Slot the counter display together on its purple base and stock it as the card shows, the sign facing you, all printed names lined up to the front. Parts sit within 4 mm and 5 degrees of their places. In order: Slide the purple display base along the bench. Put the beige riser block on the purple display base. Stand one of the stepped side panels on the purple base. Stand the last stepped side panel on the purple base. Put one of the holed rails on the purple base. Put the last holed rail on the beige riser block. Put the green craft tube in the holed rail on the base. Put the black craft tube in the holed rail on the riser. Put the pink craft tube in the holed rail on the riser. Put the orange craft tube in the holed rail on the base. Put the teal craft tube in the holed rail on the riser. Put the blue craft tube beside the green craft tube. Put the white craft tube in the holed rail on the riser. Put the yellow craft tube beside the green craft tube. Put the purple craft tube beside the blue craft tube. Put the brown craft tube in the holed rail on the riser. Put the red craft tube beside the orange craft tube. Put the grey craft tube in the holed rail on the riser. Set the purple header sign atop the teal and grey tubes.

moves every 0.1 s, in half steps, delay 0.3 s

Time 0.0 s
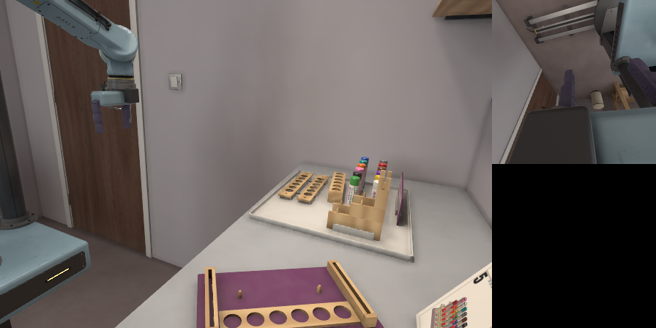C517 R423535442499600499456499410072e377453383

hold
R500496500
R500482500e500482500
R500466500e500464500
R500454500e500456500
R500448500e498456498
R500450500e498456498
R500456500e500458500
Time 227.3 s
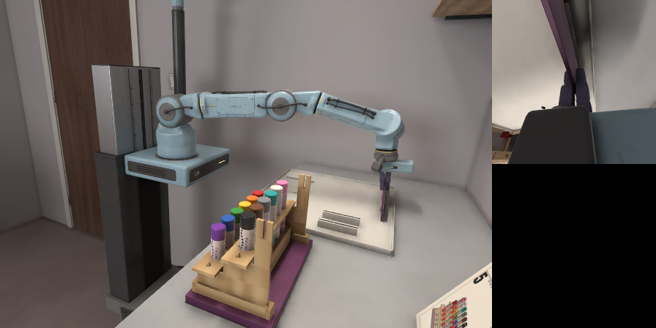C517 R616582466509600496589491456003e535520493

hold
R502494500
R500482500
R498462500
R494448496
R478456478498500496500
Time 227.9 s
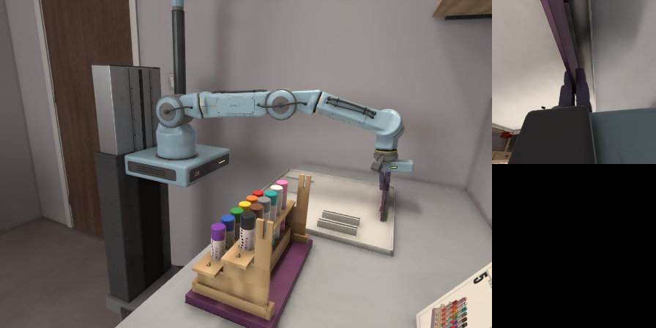C517 R616581466508600496589491456003e535519493

R459472457
R443474442498500496500
R435472433498500494500
R430468427498500496500
R428468425498500496500
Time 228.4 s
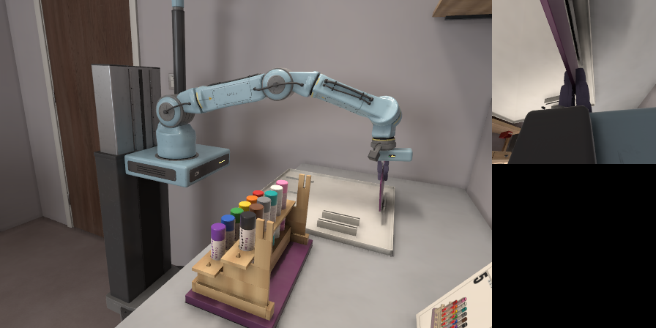C517 R610571459511599495589488456003e531503490

R426468423498498496500
R426468423498498494500
R428468423498500494500
R428470425498500496500
R428468425498500496500
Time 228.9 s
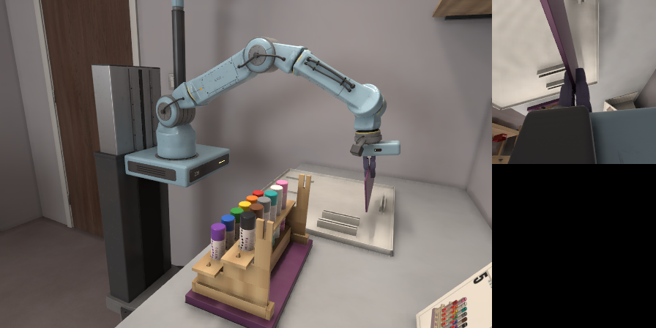C517 R590563439516598493589483457003e517483479

R428468423498500496500e448470470
R428468423498500496500e448474472
R426468423498498494500e445478468
R426468425498498494500e443482468
R426468423498500496500e445486466
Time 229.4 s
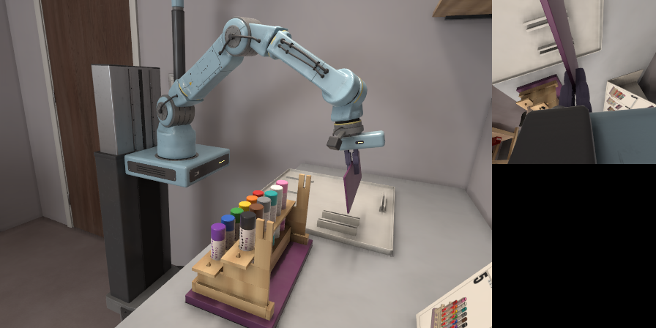C517 R570554418520597490588478457003e501472469

R428468423498500496500
R428470425498500494500
R426470425498500494500
R428468425498500494500
R428468425498500496500
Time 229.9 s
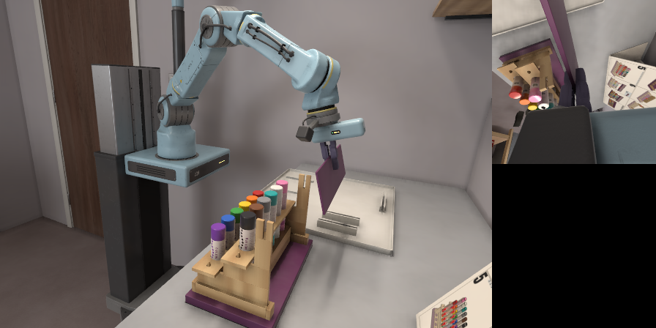C517 R549545397525596488587472459003e486467460

R432470429498498496500
R439474434498498496500
R454480451498500496500
R474488472
R491496491
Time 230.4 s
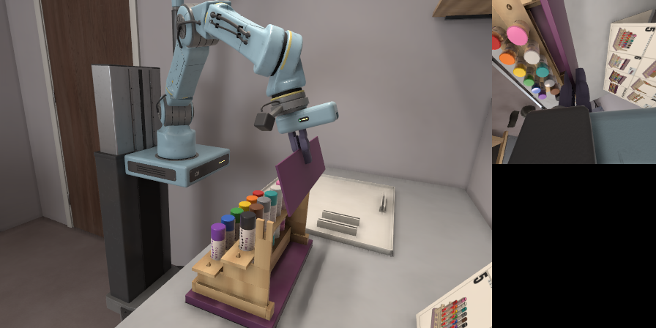C517 R530537377530595487586467460003e472468451

R498500498
hold
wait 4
R492506503
R486510505
R482512505
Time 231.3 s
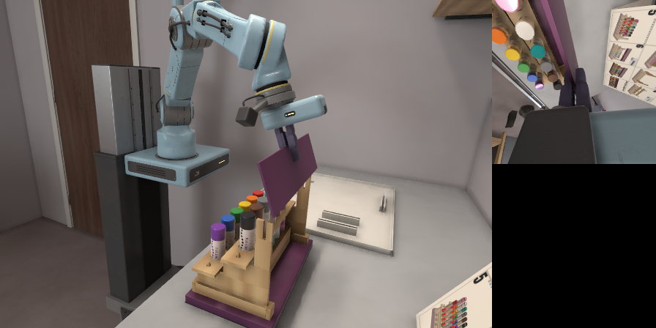C517 R525535372531594486585466460003e468470448

R484512505
R490512503
R496512500500500502500
R498508500502500506500
R500504500503500512500
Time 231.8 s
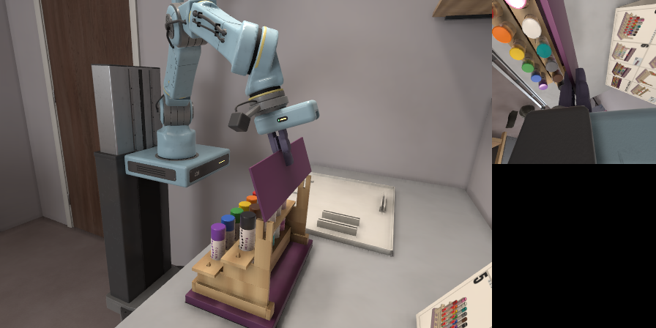C517 R522537373531594486585466460003e466468449

R506506498508500519500
R512506495512500527500
R512506493512500531500
R512506495512500529500
R508506497507500517500
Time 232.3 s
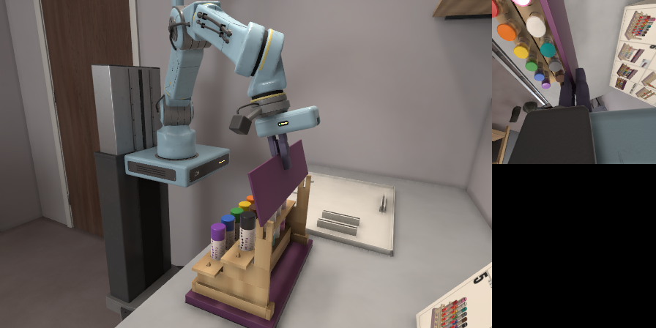C517 R522539373523597490588474459003e470471447

hold
R498498500
hold
hold
R500500500502500502500
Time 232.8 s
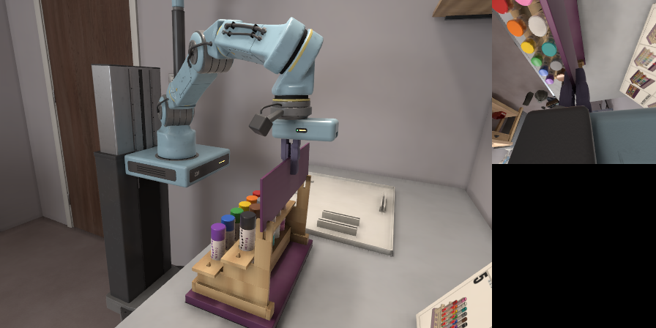C517 R524540372504600498591495458003e481484444

R502502500502500504500
R504508500502500506500
R502510500503500508500
R502516500502500506500
R500518500
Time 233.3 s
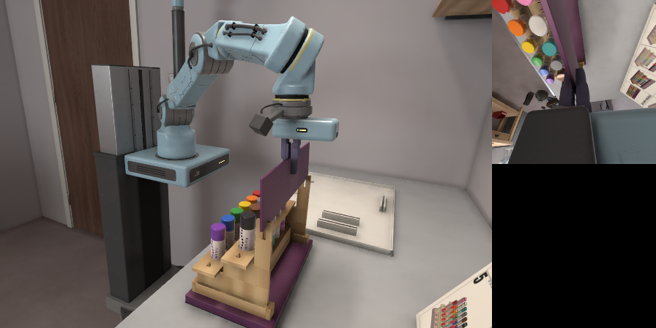C517 R524540372503600499591496458003e482486443

R500518500
R500516500
R500510500
hold
hold
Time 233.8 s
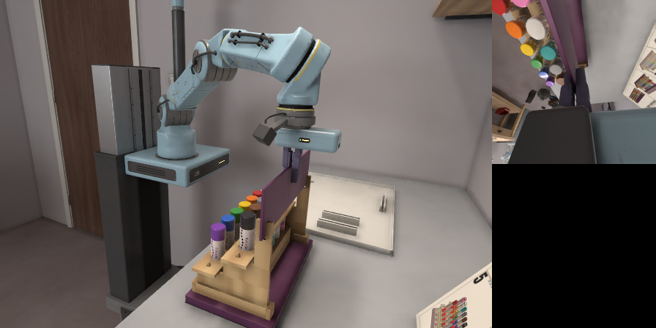C517 R525544372499600500591501458003e484490442

R500504500500500500514
R500504500500500500512
hold
hold
hold
hold
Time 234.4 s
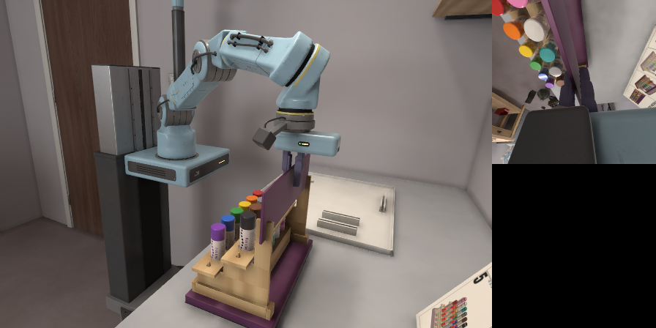C517 R524545372500600500591500458014e484490442

R498496502
R496486502
R496460502
R492438501500502500540
R468450502500516500540
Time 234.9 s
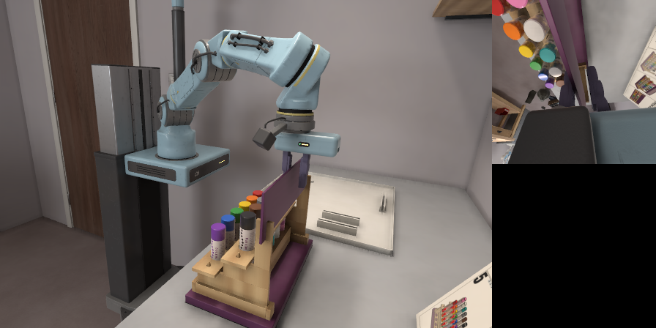C517 R524545372499600500591500458018e484489443

R440476503502530498540
R424490504502536498540
R426490506502536498534
R426488506502536498500
R426488504502536498500
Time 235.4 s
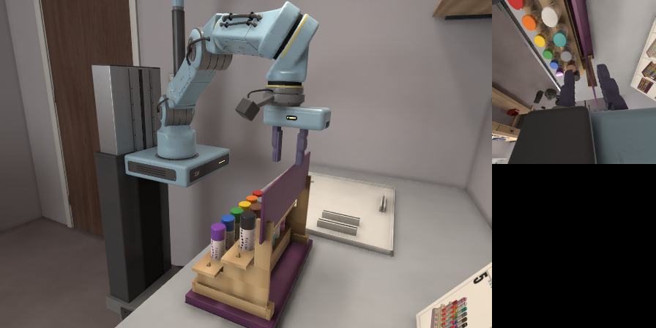C517 R517534373500600500585500448038e479481445

R426490504502536498500
R426490506502536498500
R426490506502536498500
R428490503502536498500
R428490503502536500500
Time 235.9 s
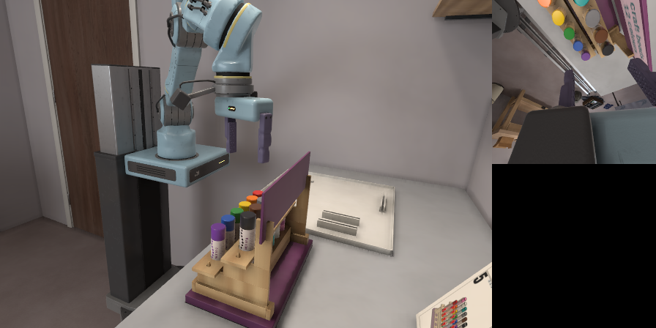C517 R497532374503600501562499422072e467468449

R434490505502532500500
R452492504500522498500
R470494500500514498500
R486498501500508500500
hold
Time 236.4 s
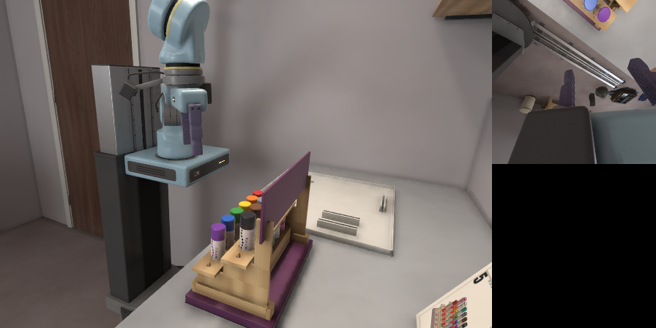C517 R477529375504600502532500405072e458461453

R500500500
hold
hold
hold
hold
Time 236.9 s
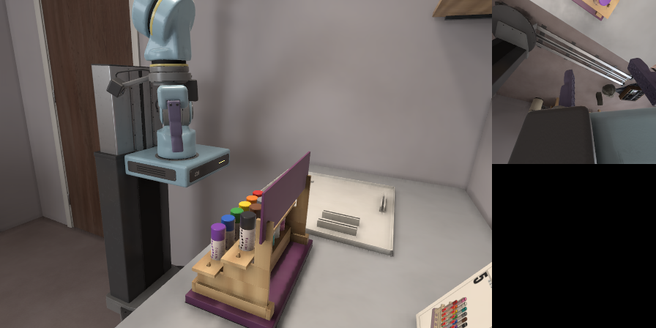C517 R473528376505600501526499403072e456459454

hold
hold
hold
hold
hold
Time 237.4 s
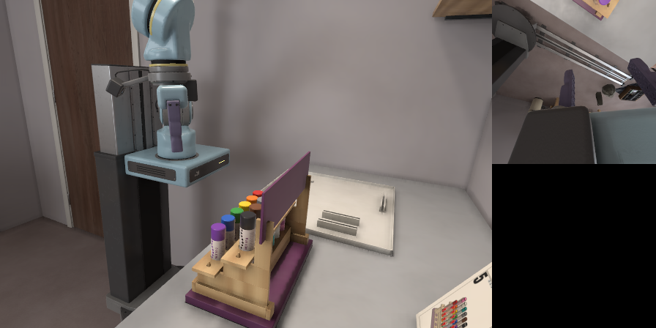C517 R473528376505600501526499403072e456459454

hold
hold
hold
hold
hold
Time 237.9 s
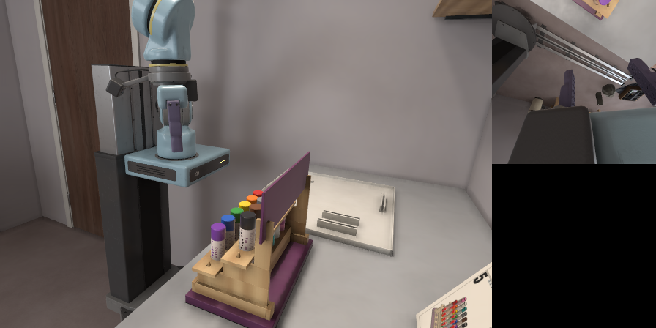C517 R473528376505600501526499403072e456459454

done
